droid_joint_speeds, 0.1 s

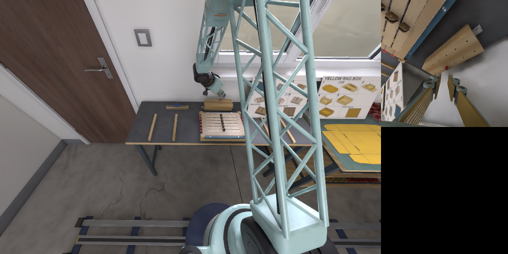R joints -12 41 112 -84 38 -41, 869 -27 120, 42 -53 -73, 78 62 -1, 24. Torso joints 13. Base. Head 0 50. Camera 56 210 707, 64 0 -77, 0 -100 0

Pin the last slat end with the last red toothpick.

[-0.02, 0.09, 0.01, -0.19, 0.07, 0.17, 0.86, 0.000, 0.000, 0.000, 0.00, 0.00, 0.00]
